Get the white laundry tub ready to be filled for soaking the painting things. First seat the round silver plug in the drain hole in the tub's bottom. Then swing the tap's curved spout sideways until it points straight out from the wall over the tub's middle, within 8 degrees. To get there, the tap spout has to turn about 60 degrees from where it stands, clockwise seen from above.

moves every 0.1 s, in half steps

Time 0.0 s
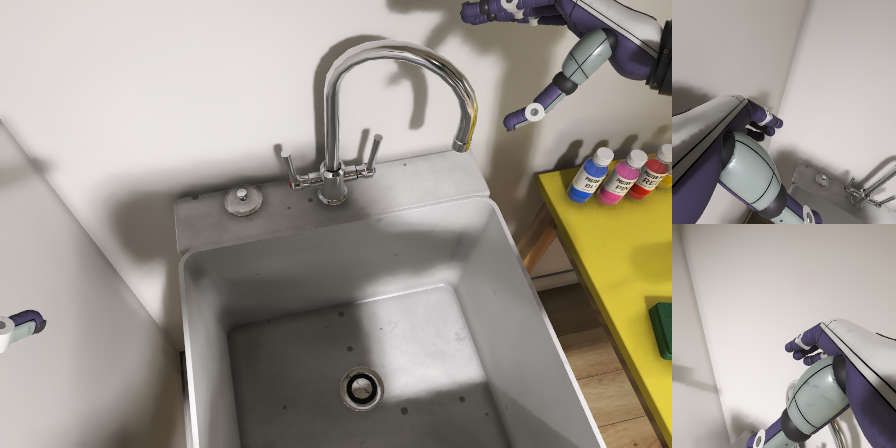C559 R537589351418556492465460585093t515490622i521603619m504605623r487605619l472601598e607641293 L438583291547563562581497441093t515510622i521397619m504395623r487394619l472398598e457524173

hold
Rm500499500
Ri498500500m500485501r500493502l500498501
Ri496500500m500461494r500464501l501481507
Ri495500500m501442477r501442485l504457503
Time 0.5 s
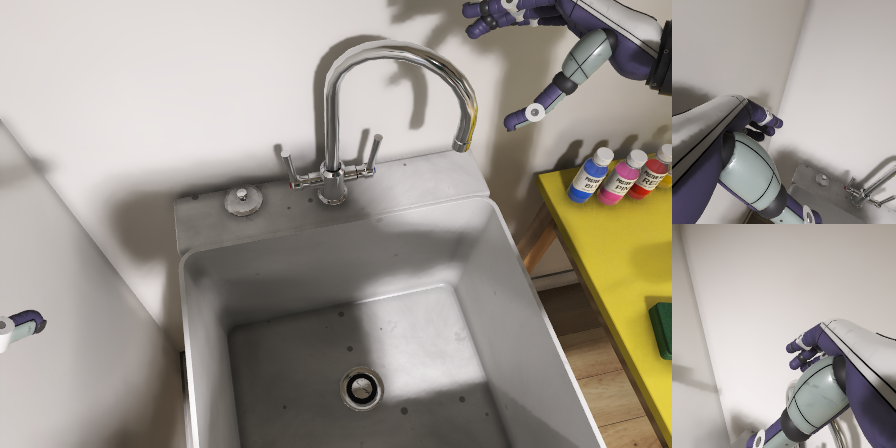C559 R537589351418556492465460585085t515490622i518603619m504578621r487583623l472590603e607641293 L438583291547563562581497441093t515510622i521397619m504395623r487394619l472398598e457524173

Rm502449466r503439464l509440482
Rm502470471r504461462l509452467
Rr503484472l507474470
Rm501497493l503492484
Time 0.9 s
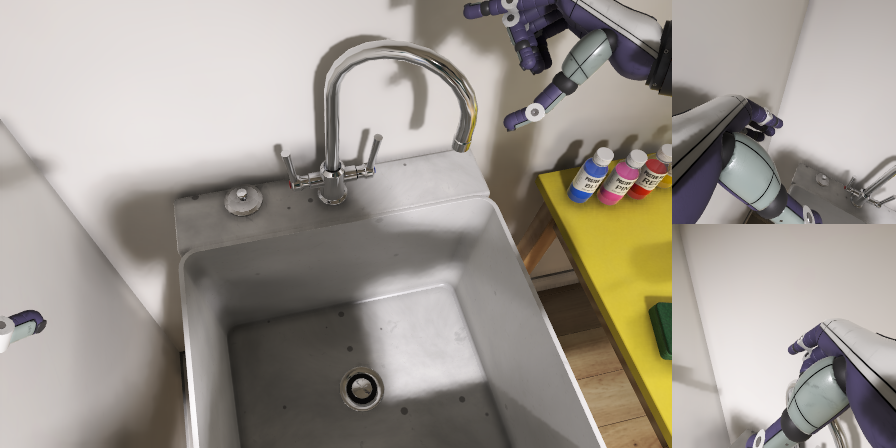C559 R537589351418556492465460585065t515490622i516603619m506537589r491532582l481533574e607641293 L438583291547563562581497441093t515510622i521397619m504395623r487394619l472398598e457524173

Rl502498495
R493500497500502500500t500504500i499497501r500500497l501500498
R483502492497506499500t500508500i499494502
R466508483496510498500t500510500i499491503
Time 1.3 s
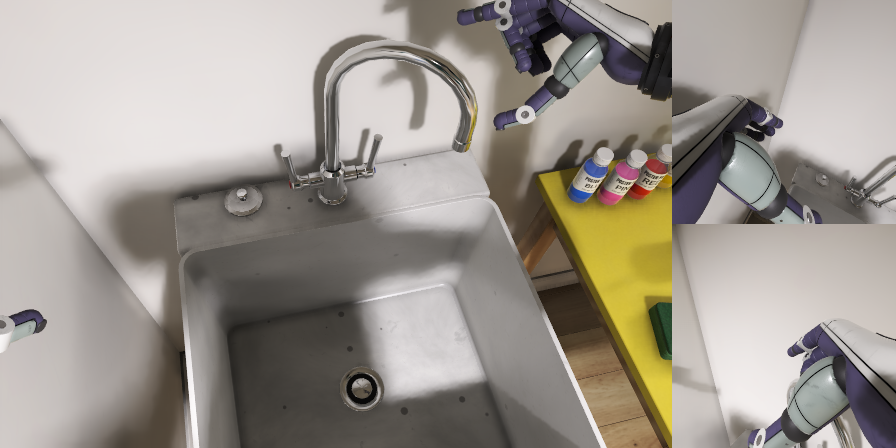C559 R535590350418556493466461586059t515494622i515600619m507536587r491532579l482532571e607641293 L438583291547563562581497441093t515510622i521397619m504395623r487394619l472398598e457524173

R449512478493516497500t500511500i500490503
R433522478490522495500t500511500i500490502 L501498497
R421532478489528493500t500511500i500489502
R419540482489532493500t500510500i500489501
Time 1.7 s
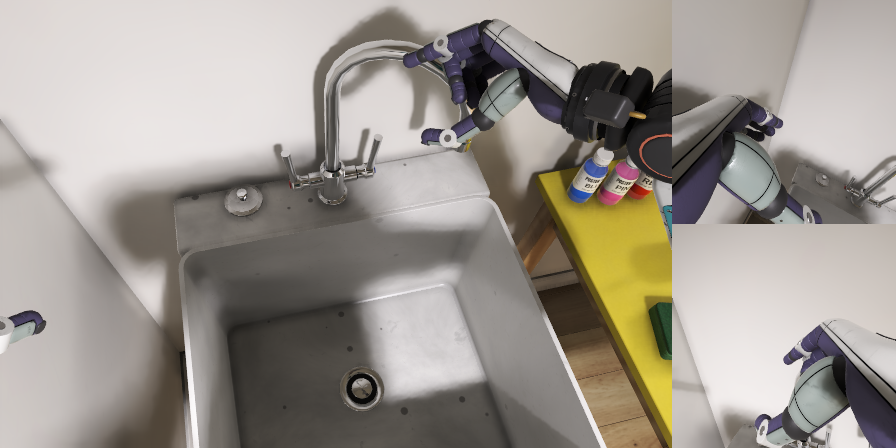C559 R519596345420560505482469593037t515509622i515586623m507536587r491532578l482533571e607640294 L438583291547563562581497441093t515510622i521397619m504395623r487394619l472398598e457524173

R423546489487532494500t500507500i500490501
R428550497487532494500t500506500i500490500e477480535
R430556505487532494500t500504500i500496500
R434560510487534494500t500505500i500496500
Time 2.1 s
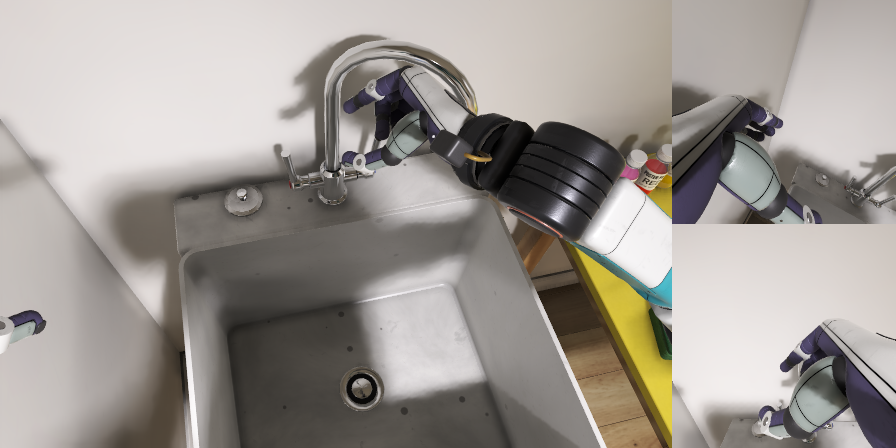C559 R503608346426565517505479598025t515516622i515576623m507536587r491532578l482533571e603635301 L438583291547563562581497441093t515510622i521397619m504395623r487394619l472398598e457524173

R438564514487534494500t500506500i500499500e455470549
R445564517489532493500t500497500i500497500e444484542
R450564519489528493500t501507498i501487498m500499498r500499498l501500498e436498530
R452564518489526493500t500498500i500498500m499500500r500499499l501500500e445472536
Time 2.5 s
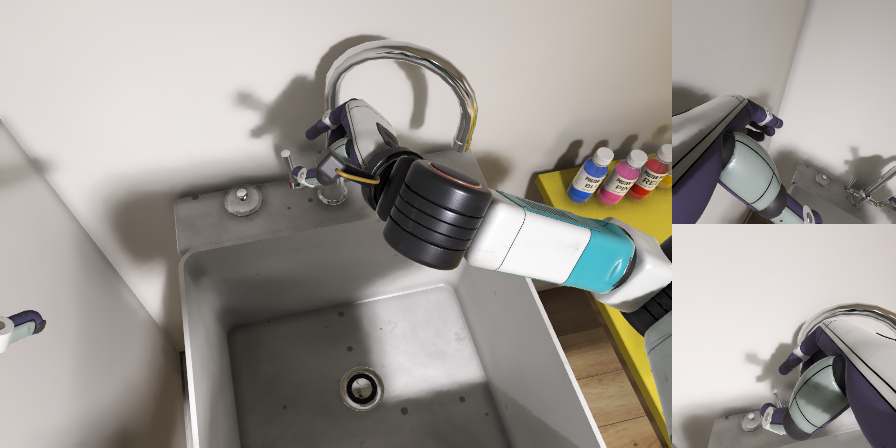C559 R491623350435570528527487595016t515520622i516568622m507536586r491531578l482532570e590631310 L438583291547563562581497441093t515510622i521397619m504395623r487394619l472398598e457524173

R455564518490526495500t500502500m500500501e457442545
R461564524490526495500t500502500i500501500m500500501l500500501e455442542
R459572530487526494500t500502500i500503500e442462531
R455580534487528494500t500502500i500502500e428484521
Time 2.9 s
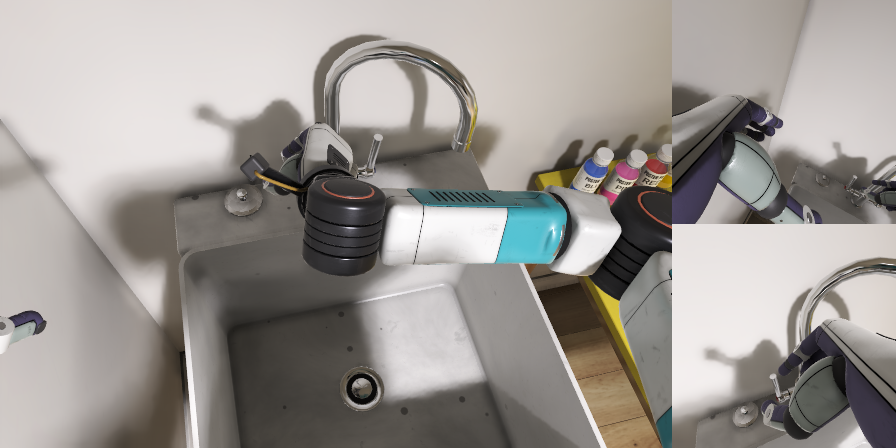C559 R482638357445575535547493588017t515522622i516571623m506536587r491531578l481532570e579621319 L438583291547563562581497441093t515510622i521397619m504395623r487394619l472398598e457524173

R456584536487530494500e417500511
R458584538489528493500e415512503
R460584541489526493500e417518495
R461584540489526493500e417516490
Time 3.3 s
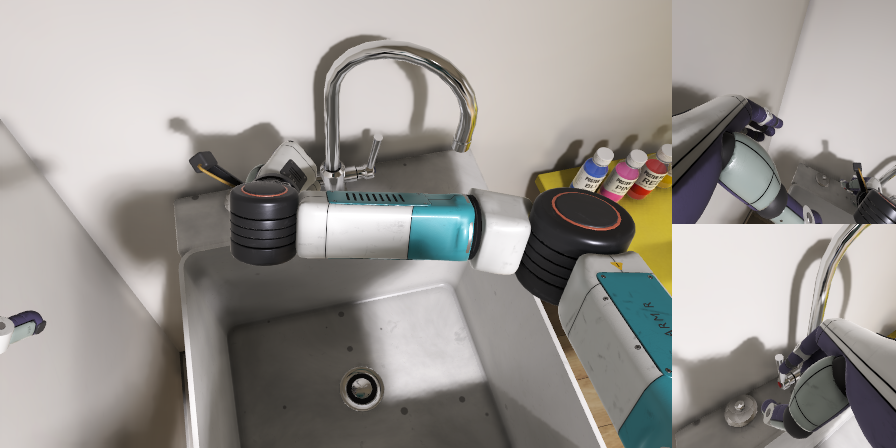C559 R473657367457581539565498576017t515522622i516572623m506536587r491531578l481532570e561623319 L438583291547563562581497441093t515510622i521397619m504395623r487394619l472398598e457524173

R465582538490524495500e422502492
R469578538491518496500e428492493
R476564534493514497500e436490492
R481552526496510498500e446496489
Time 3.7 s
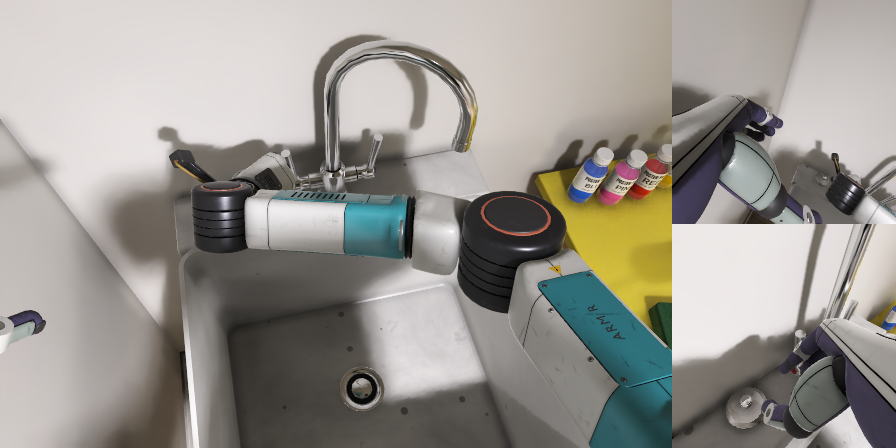C559 R467673375465585540575499566017t515522622i516572623m506536587r491531578l481532570e544622318 L437583291547563562581497441093t515510622i521397619m504395623r487394619l472398598e457524173

R484538517e461496491
R490526511498502501500e475496494
R496512505e487498498
hold
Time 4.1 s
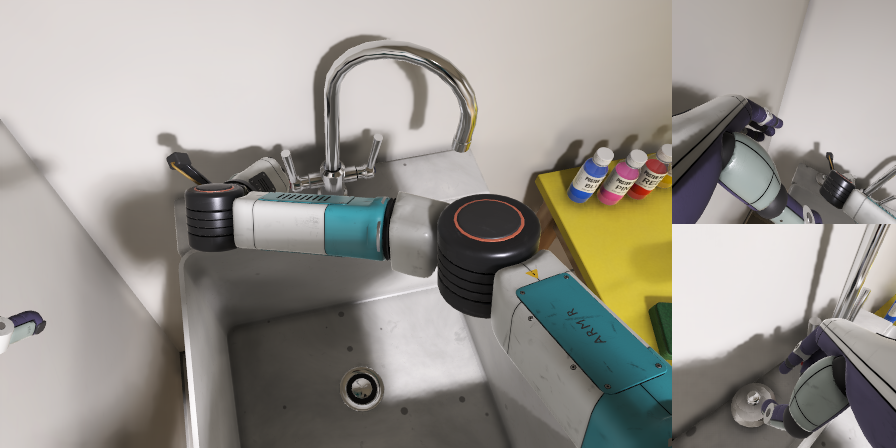C559 R465678377465585540576500565017t515522622i516572623m506536587r491531578l481532570e538621316 L438583291547563562581497441093t515510622i521397619m504395623r487394619l472398598e457524173

hold
hold
R499508503
R495518508e485498495
R491532512e473498491
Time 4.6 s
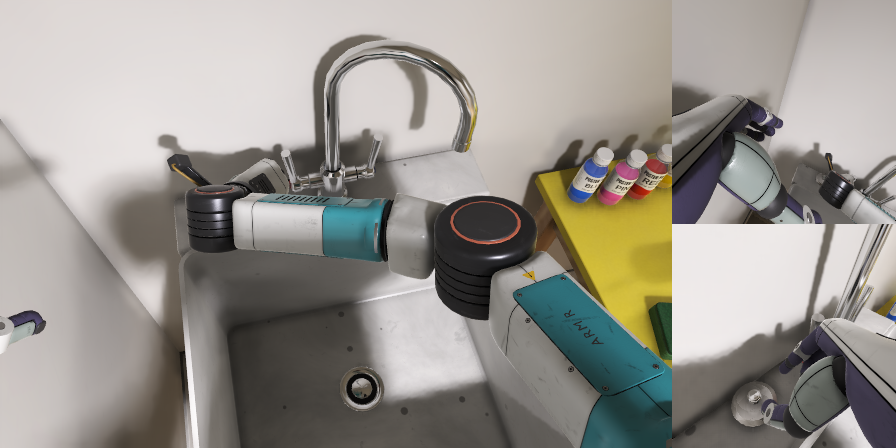C559 R464680378465585540576500565017t515522622i516572623m506536587r491531578l481532570e536621315 L438583291547563562581497441093t515510622i521397619m504395623r487394619l472398598e457524173

R488540519e463500485
R488546519e453504482
R487542517e451506478
R488534515e455506476
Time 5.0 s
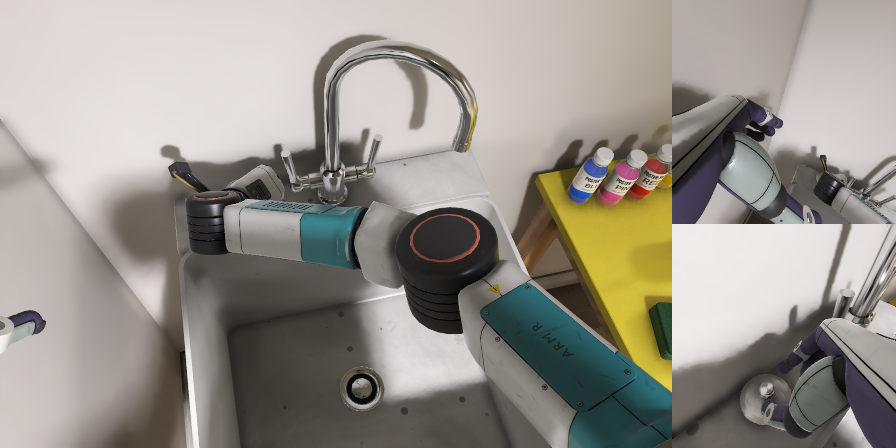C559 R462690382465585540576500565017t515522622i516572623m506536587r491531578l481532570e527622311 L437583291547563562581497441093t515510622i521397619m504395623r487394619l472398598e457524173

R491526512t499501500i499499500e459504476
R494518509t499505500i499496500e468504478
R496510505t500501500i500499500e477506486
R498504501t501507498i501493499m500500499r500500499l501500499
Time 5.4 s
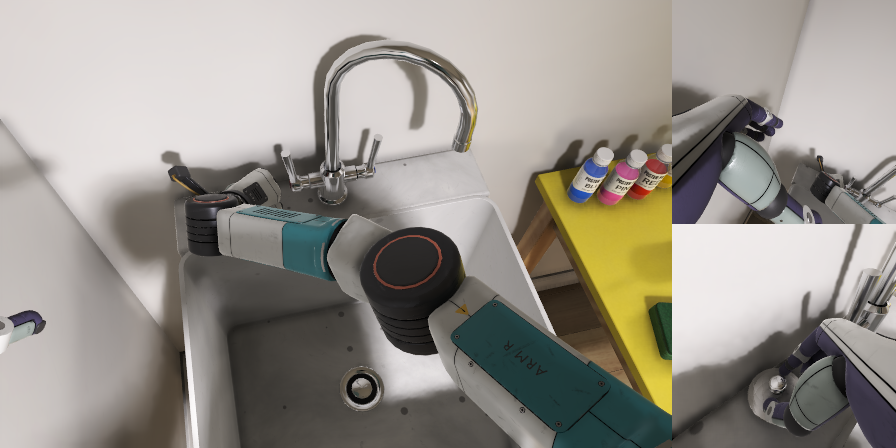C559 R460695384465585540576500565013t515525622i515570623m506536587r491531578l481532570e520623306 L437583291547563562581497441093t515510622i521397619m504395623r487394619l472398598e457524173

Rt500501500i500498500m500501500r500501500l501500500
Rt500502500i500496500r500500499
Rt501505499i501493499m500499498r500499498l501500499
Rt500501501i500499500m500500501r499500500l500500501
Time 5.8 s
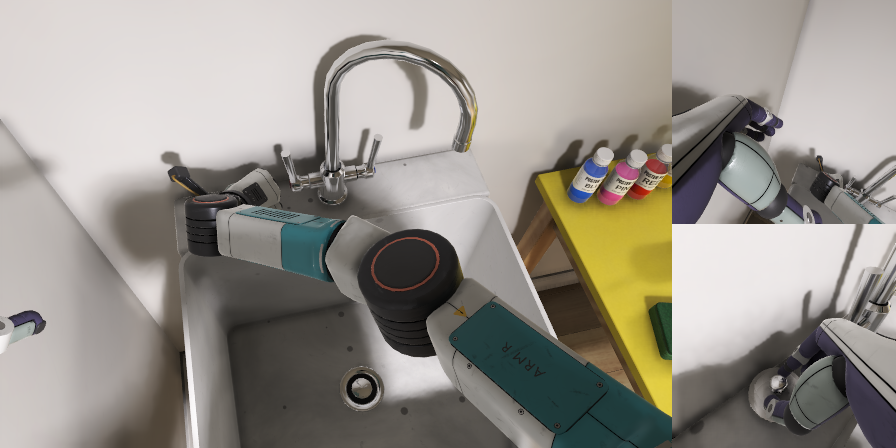C559 R460695384465585540576500565007t515528621i515565623m506536586r492531577l482532570e520623306 L437583291547563562581497441093t515510622i521397619m504395623r487394619l472398598e457524173

Rt500503501i500498500m500500501
Rt500502500m500500501
Rt501512496i502488497m500499497r501499497l501500498
Rt501520492i503480494m500498496r501499496l502499496
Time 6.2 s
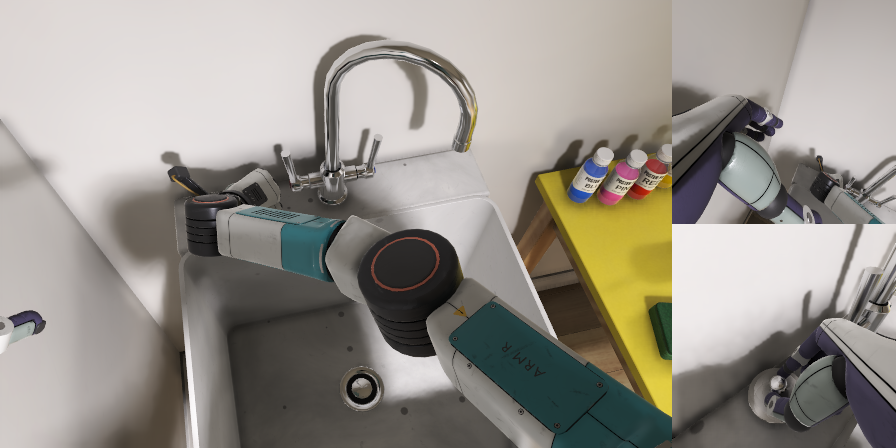C559 R460695384465585540576500565003t516531621i516563622m506536586r491531578l481532570e520623306 L437583291547563562581497441093t515510622i521397619m504395623r487394619l472398598e457524173

Rt502520493i504479494m500498496r501499496
Ri503481494m500498496r500499496l502500496
Rm500498496r500499496l502500496
Rm500499496r500499496
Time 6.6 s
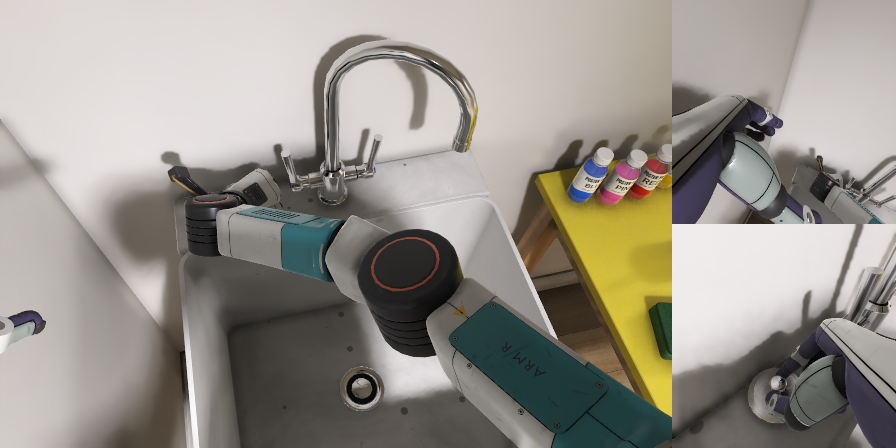C559 R460695384465585540576500565000t515532622i516562622m506533581r492530573l483531565e520623306 L437583291547563562581497441093t515510622i521397619m504395623r487394619l472398598e457524173

Rm500499496r500499496l501499496
R501496497t502519492m500499496r500499496l500499496
R501492490m500499496r500499496
R501486478m500499496r500499496l500500498
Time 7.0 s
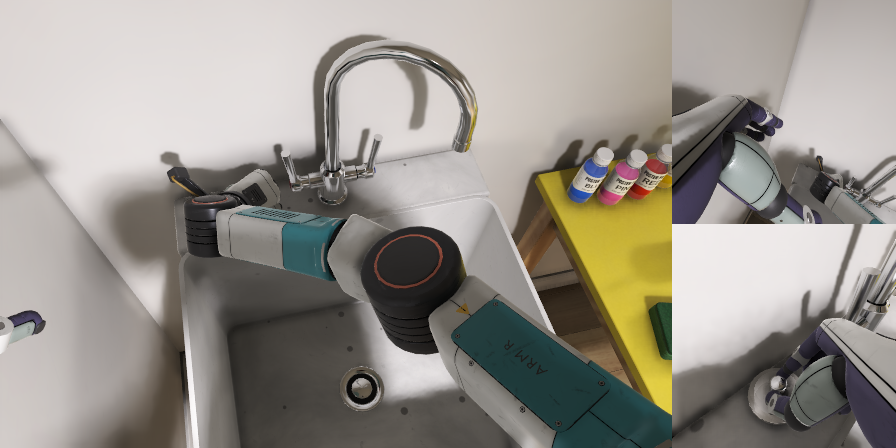C559 R460694383465585540576500565000t515532621i516562622m507532576r492529569l483530560e521622307 L437583291547563562581497441093t515510622i521397619m504395623r487394619l472398598e457524173

R503482463m500499496r500499496l501501498
R507480446
R511480430t502518493m500500497r500500497l500501499
R516486415
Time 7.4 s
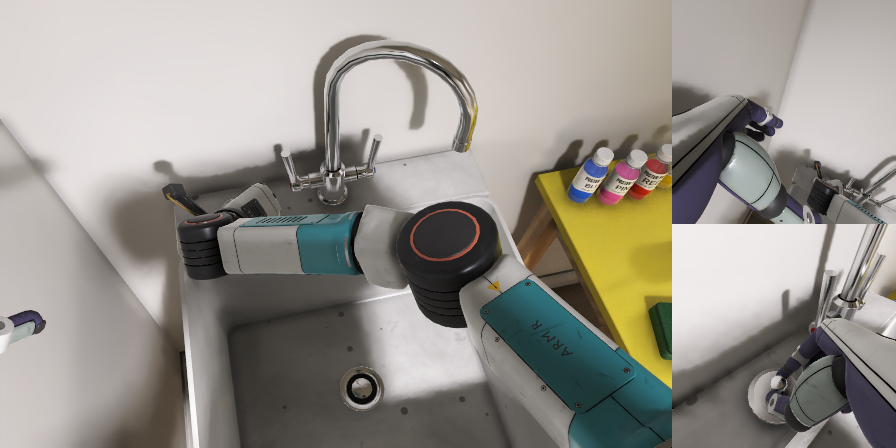C559 R461690372465585540576500565000t516532621i516562622m507531572r492528566l483531557e530620314 L437583291547563562581497441093t515510622i521397619m504395623r487394619l472398598e457524173

R525496403499500498500
R537514404m500501498r499501498
R551536415
R562556429500498500500
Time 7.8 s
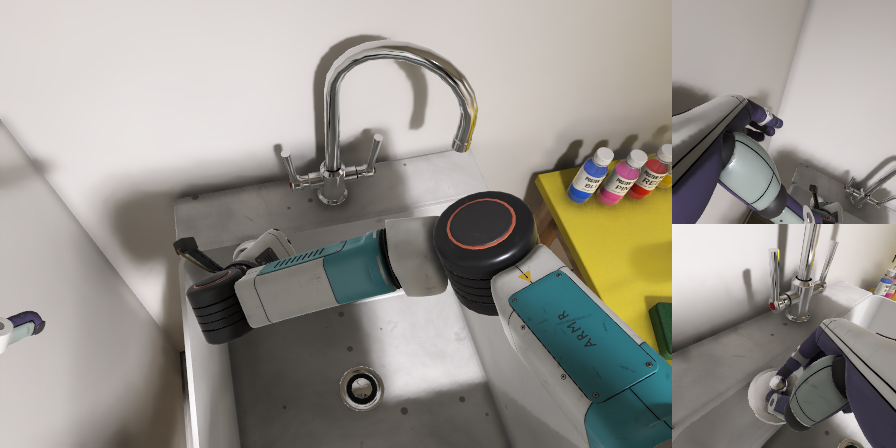C559 R469693352465585540576500566000t516532621i516562622m507532570r492529564l483531557e540621317 L437583291547563562581497441093t515510622i521397619m504395623r487394619l472398598e457524173

R566568443
R567574452
R567576456
R565578460
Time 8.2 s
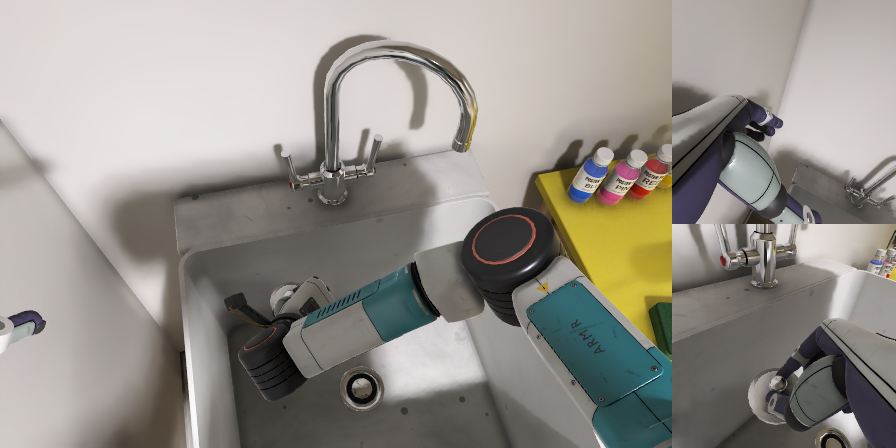C559 R484709341465585540575500566000t516532621i516562622m507533570r492529564l483531557e549628316 L437583291547563562581497441093t515510622i521397619m504395623r487394619l472398598e457524173

R564580463499500498500
R563582461e515530486
R561582462e503524486
R558584464e491520485
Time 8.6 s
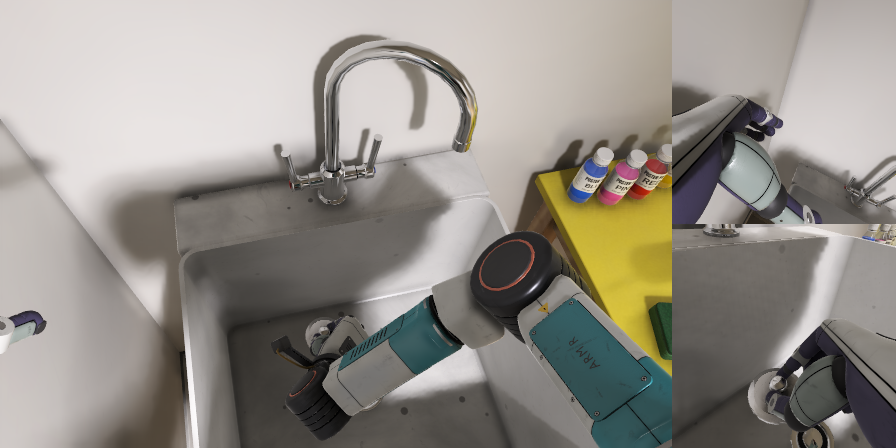C559 R498727333465585539575500566000t516532621i516562622m507533570r492529564l483531557e552635312 L438583291547563562581497441093t515510622i521397619m504395623r487394619l472398598e457524173

R556588465e479522480
R553588468500498500500e473530475
R548588471e476538465
R541586475e485548457
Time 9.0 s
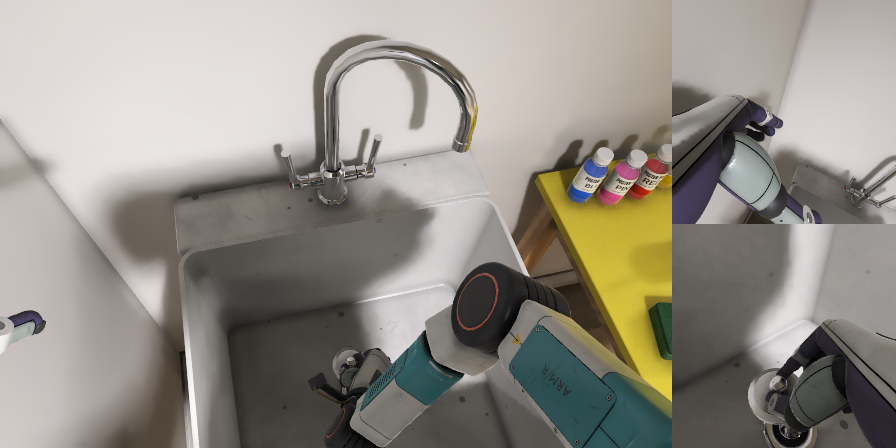C559 R509747326465585539574500567000t516532621i516562622m507533570r492529564l483531557e547642306 L437583291547563562581497441093t515510622i521397619m504395623r487394619l472398598e457524173

R532582480
R524572485
R515558491e478534457
R509542495e476524465
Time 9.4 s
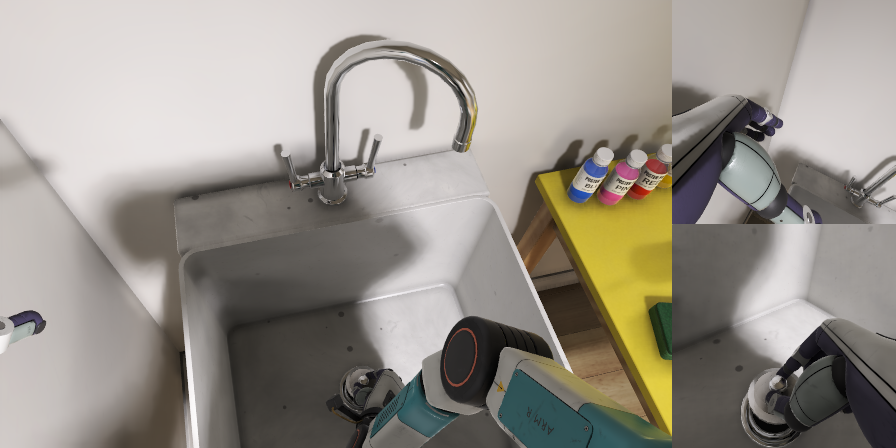C559 R515764322465585539574500567000t516532621i516562622m507533570r492529564l483531557e544652296 L438583291547563562581497441093t515510622i521397619m504395623r487394619l472398598e457524173

R502528496e486518473
R503518498
R500506500
hold
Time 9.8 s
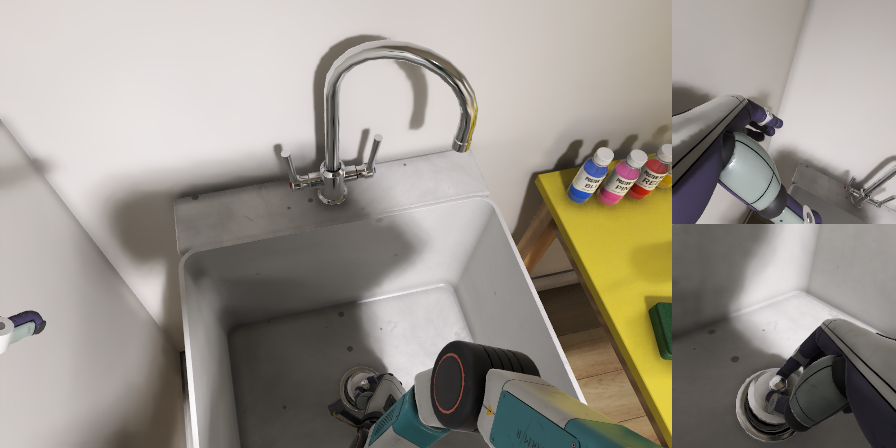C559 R515768322465585539574500567000t516532621i516562622m507533570r492529564l483531557e542655291 L438583291547563562581497441093t515510622i521397619m504395623r487394619l472398598e457524173

hold
hold
R501502502
R499506503
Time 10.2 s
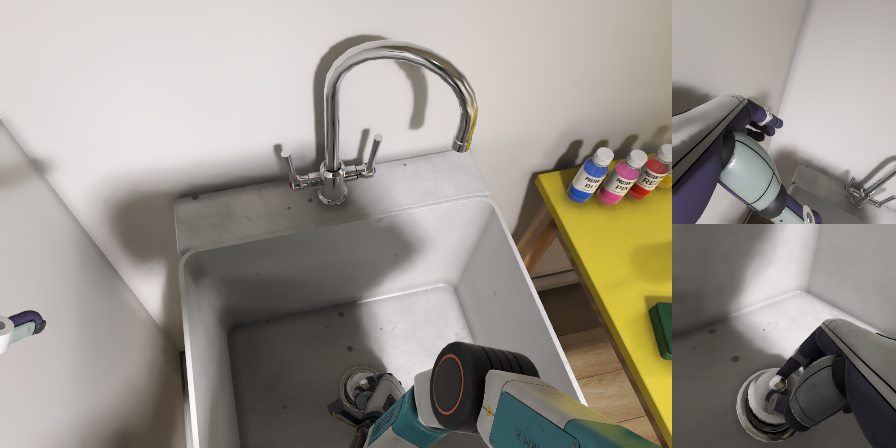C559 R515769322465585539574500567000t516532621i516562622m507533570r492529564l483531557e542655291 L438583291547563562581497441093t515510622i521397619m504395623r487394619l472398598e457524173

R498510501
R497510502
R497510502
R498508501
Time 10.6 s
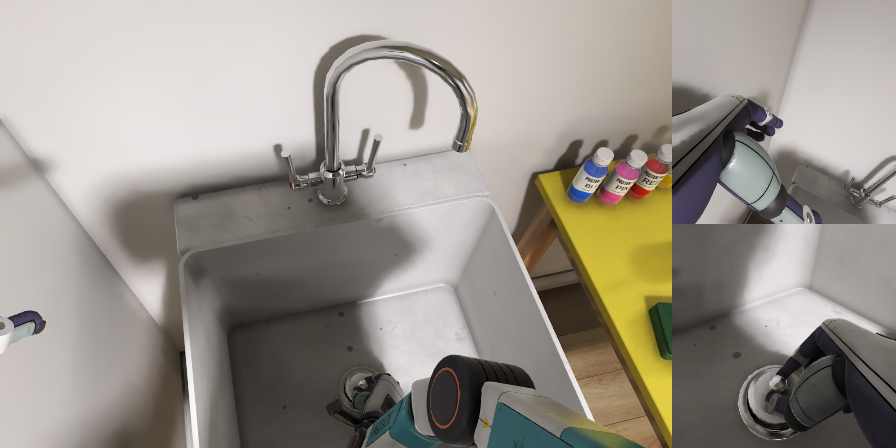C559 R514771323465585539574500567000t516532621i516562622m507533570r492529564l483531557e541657288 L437583291547563562581497441093t515510622i521397619m504395623r487394619l472398598e457524173

R500508500
R500510500
R502508499
hold
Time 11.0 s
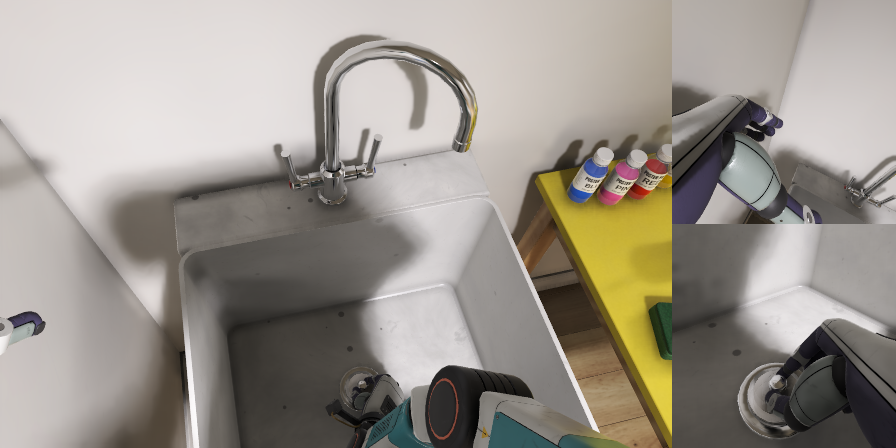C559 R514773323465585539574500567000t516532621i516562622m507533570r492529564l483531557e541659285 L438583290547563562581497441093t515510622i521397619m504395623r487394619l472398598e457524173

R500500500
hold
R500500500
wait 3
R500498500t501510497i502489498r500500499
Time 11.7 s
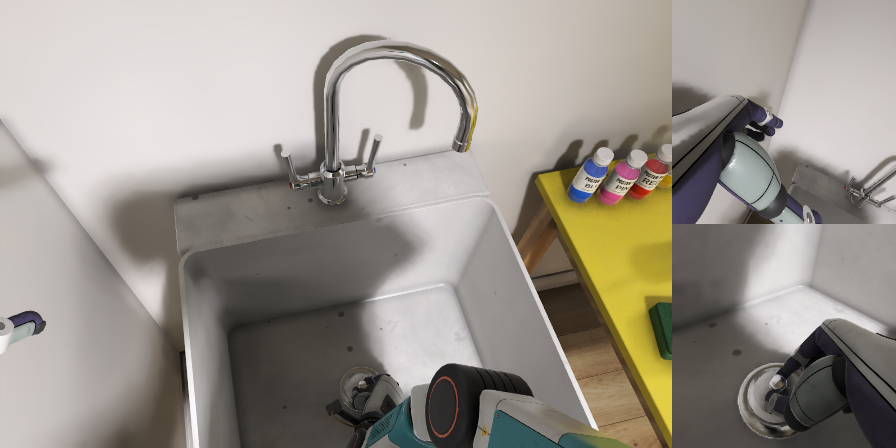C559 R514772323465585539574500567000t516532621i516562622m507533570r492529564l483531557e541659286 L438583291547563562581497441093t515510622i521397619m504395623r487394619l472398598e457524173

R500496500t500501500i500499500r500500499
Rt500499500i500501500r499500500
Rr499500500
Rt500500499i500501500r500500499
Rt500499500i500501500r500500499
Rt501496500i500504500
